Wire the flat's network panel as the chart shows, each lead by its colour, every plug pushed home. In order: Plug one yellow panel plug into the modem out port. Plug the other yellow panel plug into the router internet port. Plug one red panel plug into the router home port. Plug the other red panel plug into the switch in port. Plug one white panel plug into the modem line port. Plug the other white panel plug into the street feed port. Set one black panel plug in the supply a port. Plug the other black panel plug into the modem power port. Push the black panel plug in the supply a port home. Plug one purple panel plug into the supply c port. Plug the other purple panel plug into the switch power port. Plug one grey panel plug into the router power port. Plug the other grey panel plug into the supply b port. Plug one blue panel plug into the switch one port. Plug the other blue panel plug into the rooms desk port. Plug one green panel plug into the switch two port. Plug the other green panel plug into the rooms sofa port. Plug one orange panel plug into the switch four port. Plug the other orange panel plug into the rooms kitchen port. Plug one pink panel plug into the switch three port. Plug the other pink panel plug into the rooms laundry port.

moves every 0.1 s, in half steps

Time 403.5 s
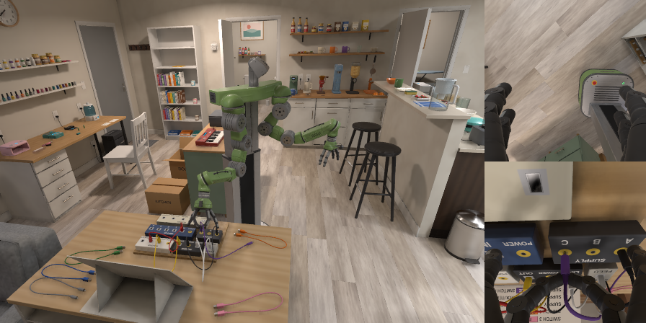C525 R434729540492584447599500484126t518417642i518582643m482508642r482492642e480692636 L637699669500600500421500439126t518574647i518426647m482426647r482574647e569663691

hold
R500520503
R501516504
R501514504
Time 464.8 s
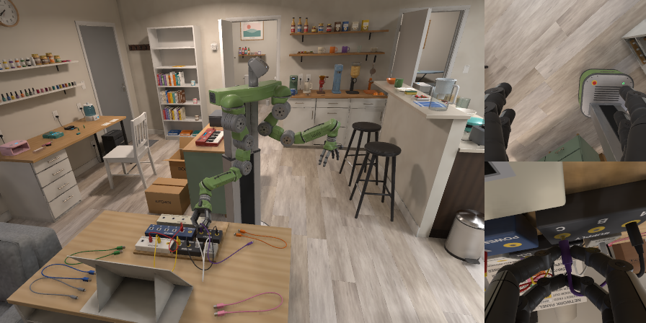C525 R432727535490553416597485479008t519489646i518513646m482505640r482494640e489694645 L637698668500600500421500439126t518574647i518426647m482426647r482574647e569663691

R500516500
R500514500
hold
Rt500500502i500500501
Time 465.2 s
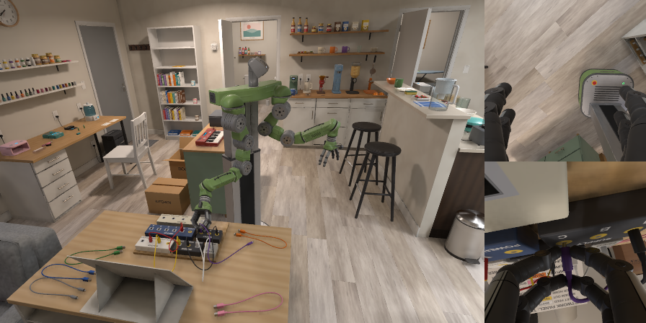C525 R432729535490553416597485479008t518489646i518513646m482505640r482494640e489694645 L637698668500600500421500439126t518574647i518426647m482426647r482574647e569663691

Ri500501501
Rt500500502
Ri500499500
R502502499501500504500t500501500i500498500
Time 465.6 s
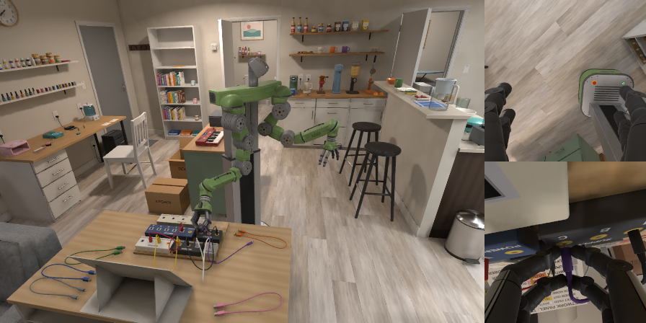C525 R432729535490553416597486479010t518488648i518514647m482505640r482494640e489694646 L637698668500600500421500439126t518574647i518426647m482426647r482574647e569663691

R503502498503500510500t501501499i500497499
R503500498502500513500
R502500499503500515500
R502500499503500515500t500501498i500499499
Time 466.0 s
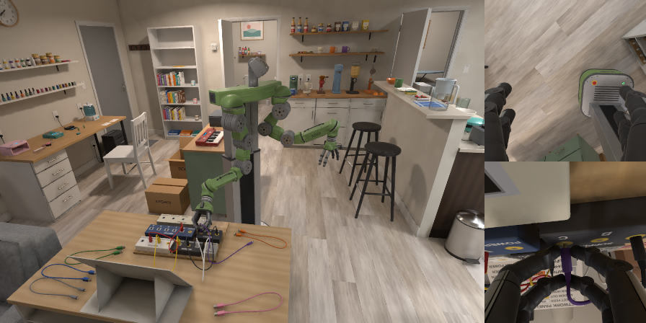C525 R433729535485554417598495479010t519488647i518514647m482505640r482494640e489694647 L637698668500600500421500439126t518574647i518426647m482426647r482574647e569663691

R502498499503500515500t499502498
R502498499500500510500t499503497i500498498
Ri500497498
Rt499503499i500496499
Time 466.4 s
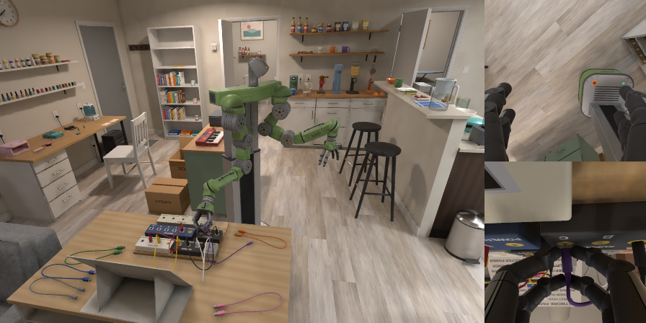C525 R433729535482553417598501479010t518489645i518514646m482505640r482494640e490693649 L637698668500600500421500439126t518574647i518426647m482426647r482574647e569663691

Rt500503500i500495499
Rt501506501i500491499
Rt502511500i500484498
Rt502515498i500483497
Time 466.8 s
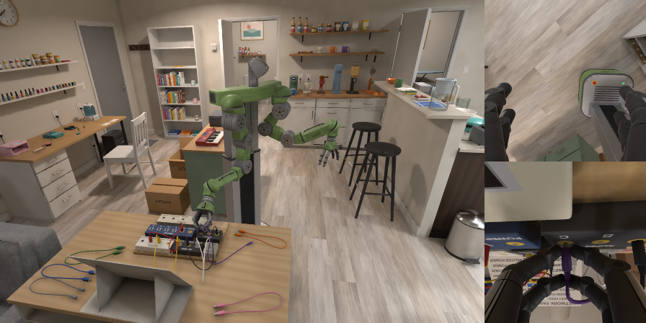C525 R433729535482553417598501479007t519490649i518513649m482505640r482494640e490693649 L637698668500600500421500439126t518574647i518426647m482426647r482574647e569663691

Rt501518495i500480494
Rt500520491
Rt499522486
R500502497500500500500
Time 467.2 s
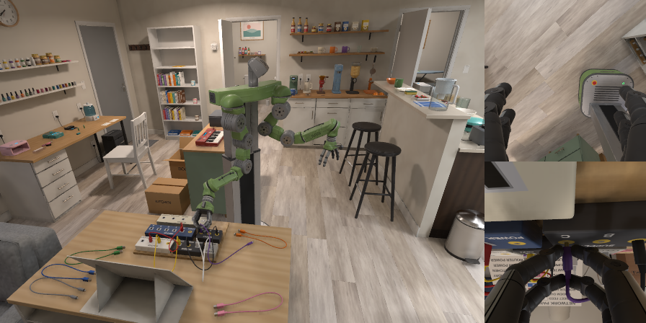C525 R433729535482553417598502479006t519492648i518514650m482506640r482495640e490693649 L637698668500600500421500439126t518574647i518426647m482426647r482574647e569663691

hold
hold
hold
hold
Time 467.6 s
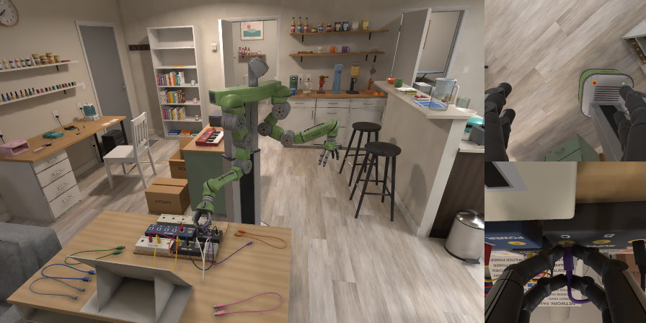C525 R433729535481553417598502479006t519493647i518514650m482506640r482495640e490693649 L637698668500600500421500439126t518574647i518426647m482426647r482574647e569663691

R500504497
R500506497
R500510497
R500512497
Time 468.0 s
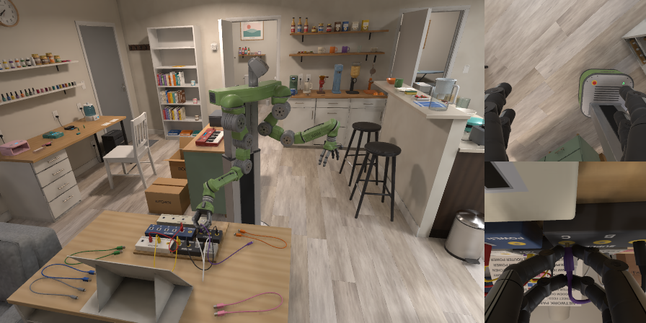C525 R433729535481553417598502479006t519493647i518515650m482506640r482495640e490693649 L637698668500600500421500439126t518574647i518426647m482426647r482574647e569663691

hold
hold
R502506499
R502500499
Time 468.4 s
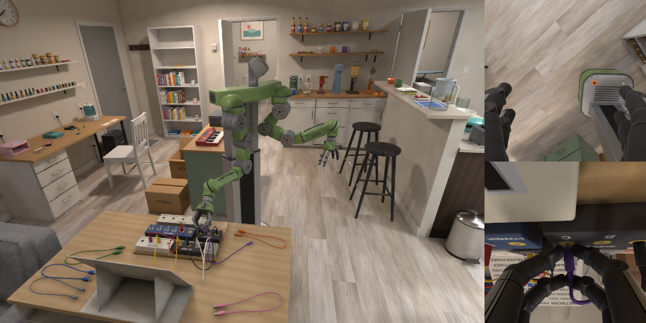C525 R433729535481553417598502479006t519493646i518515650m482506640r482495640e490693649 L637698668500600500421500439126t518574647i518426647m482426647r482574647e569663691

hold
hold
hold
Rt500492500i500496496m500499500r500501500
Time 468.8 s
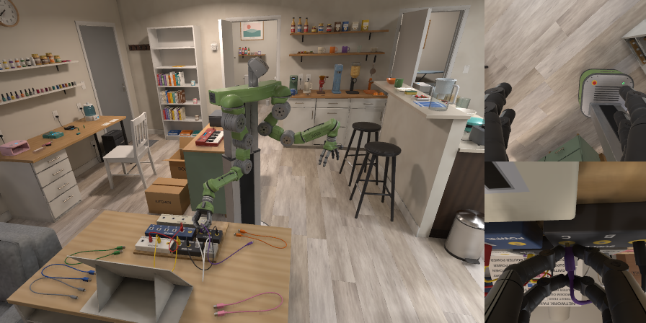C525 R433729535481553417598502479006t519493646i518515651m482506640r482495640e490693649 L637698668500600500421500439126t518574647i518426647m482426647r482574647e569663691

Rt500486499i500512497
R500500497t500483499r500501500
Rt500491500i500511497m500499499r500501499
Rt500502501i500497498
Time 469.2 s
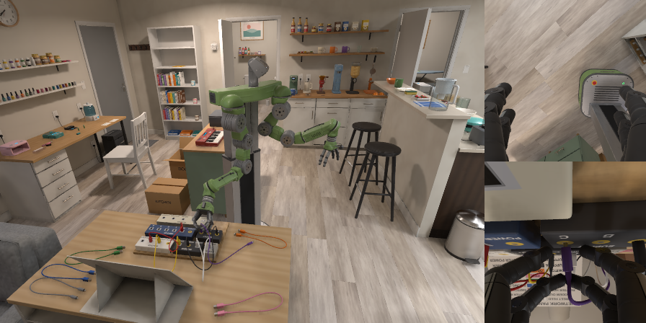C525 R433729534482553417598502479032t519478646i518525646m482507641r482493641e490693649 L637698668500600500421500438126t518574647i518426647m482426647r482574647e569663691

Rt500507501i500492499
Rt500506501
Rt500504500i500495500
Ri500497501
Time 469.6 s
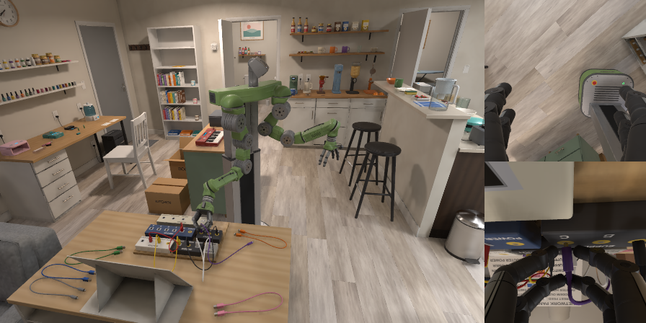C525 R433729535482553417598501479016t519485647i518517646m482507641r482493641e490693649 L637698668500600500421500439126t518574647i518426647m482426647r482574647e569663691

hold
hold
hold
R501494502
R501488502
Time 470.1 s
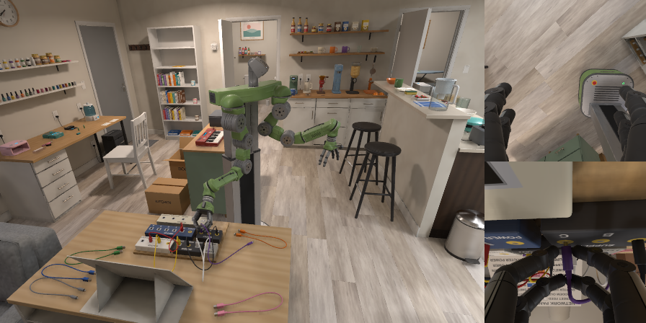C525 R433729535482553417598501479015t519486646i518516647m482507641r482493641e490693649 L637698668500600500421500439126t518574647i518426647m482426647r482574647e569663691

R501484502
R501484502
R501484502
R500484500
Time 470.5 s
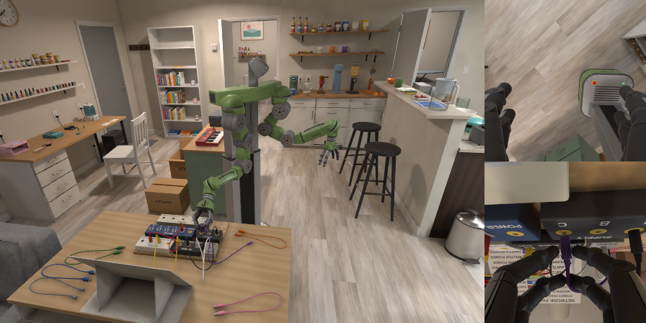C525 R434725535482553417598502479015t519486646i518516647m482507641r482493641e490693649 L637698668500600500421500439126t518574647i518426647m482426647r482574647e569663691

R500484500
R500482500
R500484500
R500490503
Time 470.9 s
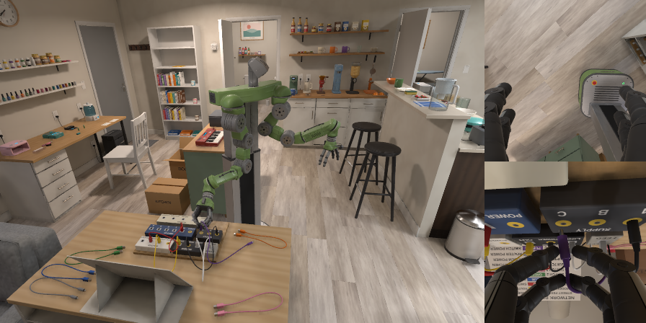C525 R434723535482553417598502479015t519486646i518516647m482507641r482493641e490693649 L637698668500600500421500439126t518574647i518426647m482426647r482574647e569663691

hold
hold
hold
hold
R497500500501498494500
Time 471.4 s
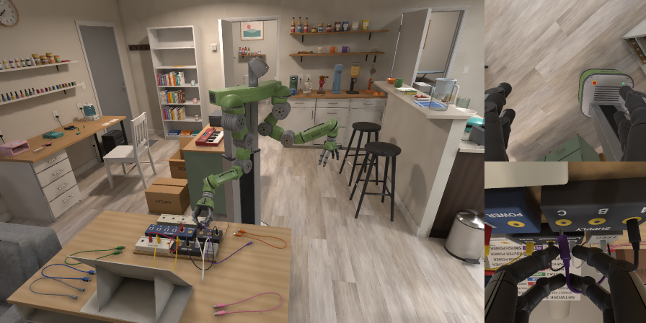C525 R434722535482553417598501479015t519486646i518516647m482507641r482493641e490693649 L637698668500600500421500439126t518574647i518426647m482426647r482574647e569663691

R496498501500498490500
R496498501499500488500
R494500502501500487500
R493500500502500489500
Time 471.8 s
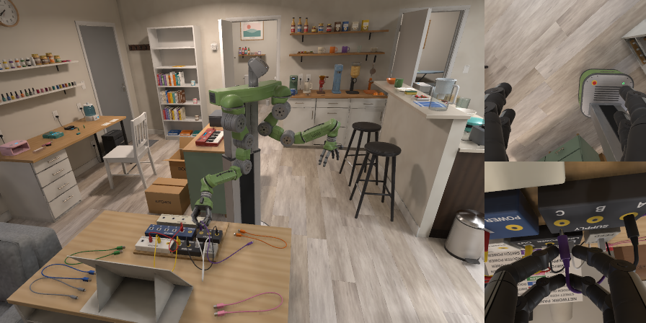C525 R433722535487555417598493480015t519486646i518516647m482507641r482493640e489693647 L637698668500600500421500439126t518574647i518426647m482426647r482574647e569663691

R494500499500500490500
R497500500500500493500
R497500502501500494500
hold
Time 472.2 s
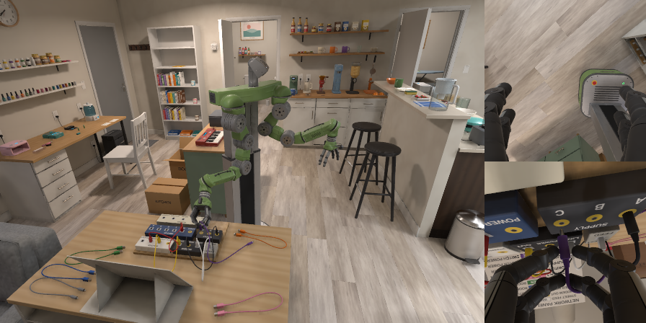C525 R432722535489556418597488480015t519486646i518516647m482507641r482493640e488693645 L637698668500600500421500439126t518574647i518426647m482426647r482574647e569663691

hold
hold
Rt500505500i500494499
hold
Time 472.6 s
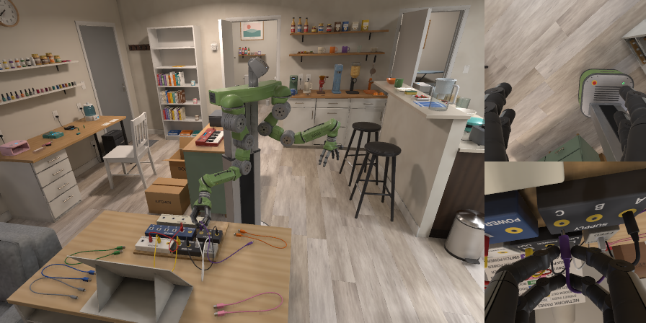C525 R432722535489556418597488480010t519488647i518514647m482507641r482493640e488693645 L637698668500600500421500439126t518574647i518426647m482426647r482574647e569663691

Ri500495500
Rt499505500i500493500
Rt499507499i500489499
Rt499508498i500486497
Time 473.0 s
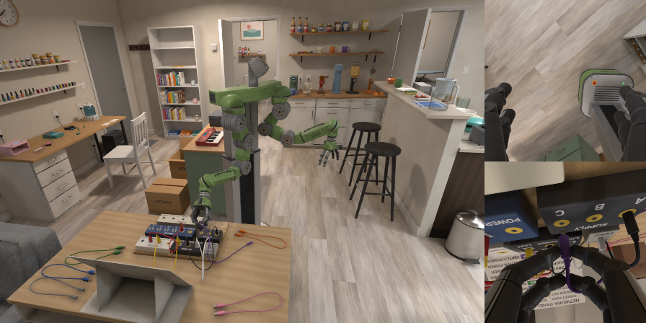C525 R432723535489556418597488480008t518489648i518513649m482507641r482493640e488693645 L637698668500600500421500439126t518574647i518426647m482426647r482574647e569663691

Rt499509496i500483494
Rt500510494i500482491
Rt500512492i500485492
hold
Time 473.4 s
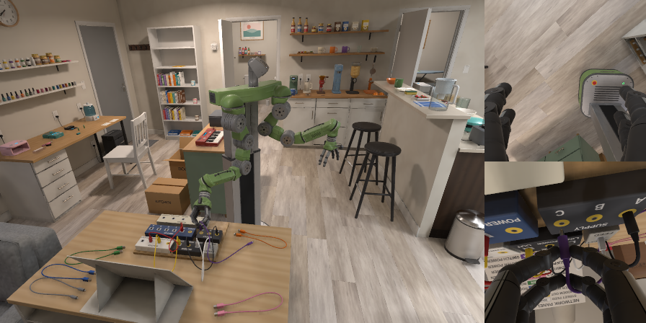C525 R432723535489556418597488480007t518489646i518512648m482507641r482493640e488693645 L637698668500600500421500439126t518574647i518426647m482426647r482574647e569663691

hold
hold
R500504500
R500508500
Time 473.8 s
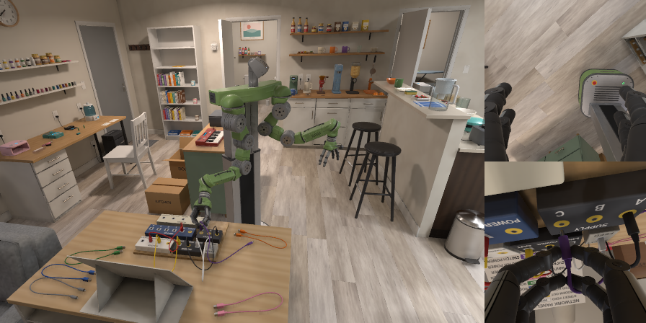C525 R432723535489556418597488480007t518490646i518513648m482507641r482493640e488693645 L637698668500600500421500439126t518574647i518426647m482426647r482574647e569663691

R500510500
R500508500
R500508500
R500506500
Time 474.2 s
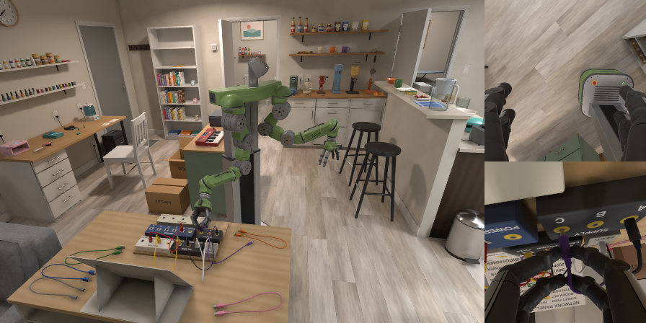C525 R433725534489556418597488480007t518490646i518513648m482507641r482493640e488693645 L637698668500600500421500439126t518574647i518426647m482426647r482574647e569663691

R500506500
hold
hold
hold
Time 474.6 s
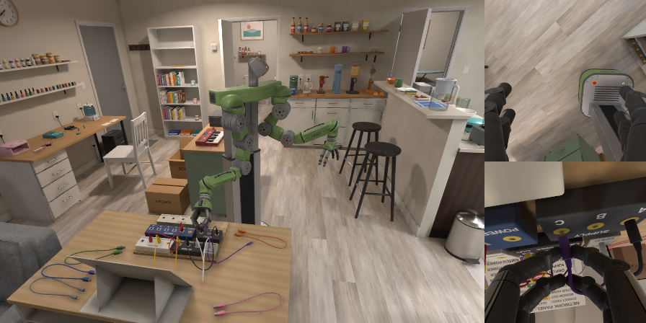C525 R433725534489556418597488480007t518490645i518513648m482507641r482493640e488693645 L637698668500600500421500439126t518574647i518426647m482426647r482574647e569663691

R497502502
R495502503
R497504502
R498506504
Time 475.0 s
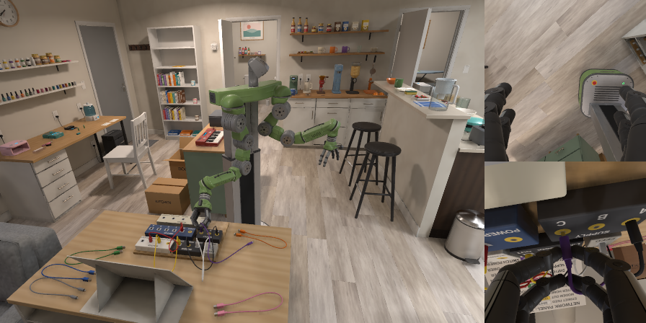C525 R432726534490556418597488480007t518490645i518513648m482507641r482493640e488693645 L637698668500600500421500439126t518574647i518426647m482426647r482574647e569663691

R500508503
R498508501
R498508501
hold
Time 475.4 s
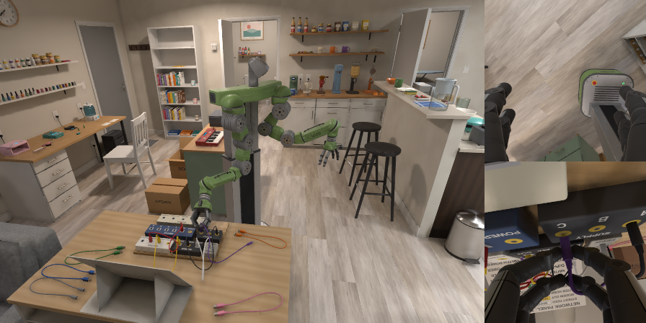C525 R432726535489555417597488480007t517491645i518513648m482507641r482493640e488693645 L637698668500600500421500439126t518574647i518426647m482426647r482574647e569663691

hold
hold
R498508501
R497510502
R497512502
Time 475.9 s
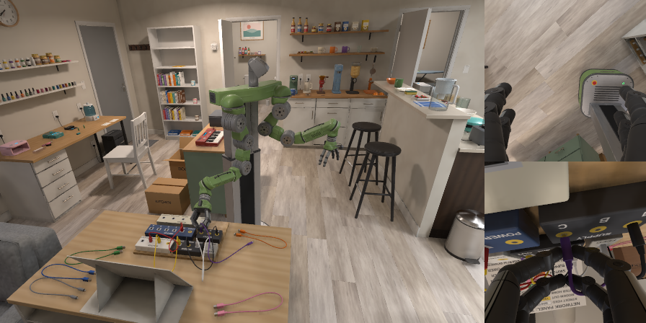C525 R432727535489555417597488480007t517491645i518514648m482507641r482493640e488693645 L637698668500600500421500439126t518574647i518426647m482426647r482574647e569663691

R500514503
R500516503
R500516503
R498516501
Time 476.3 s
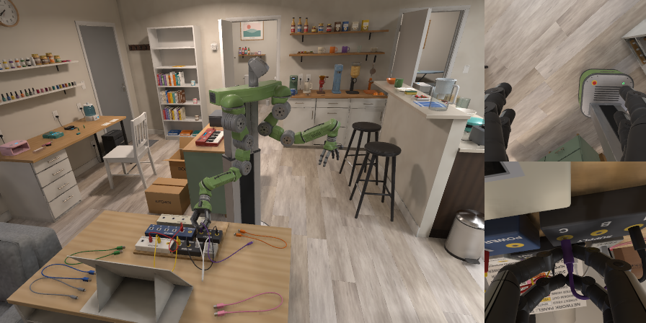C525 R432728535489555417597488480006t517492644i518514648m482507641r482493640e488694645 L637699668500600500421500439126t518574647i518426647m482426647r482574647e569663691

R500516500
hold
R500510503
hold
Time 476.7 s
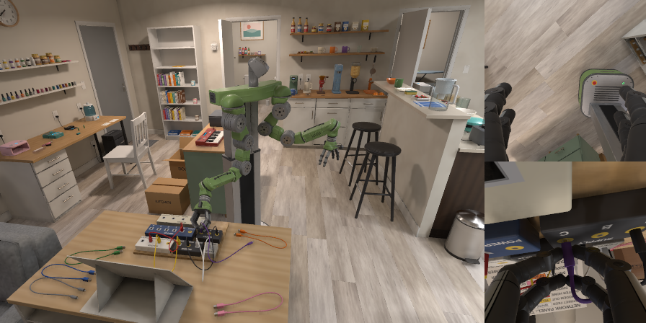C525 R432729535489555417597488480006t517492644i518514648m482507641r482493640e488694645 L637698668500600500421500439126t518574647i518426647m482426647r482574647e569663691

hold
hold
Rt501507498i500492497
Rt502514496i500482491
hold
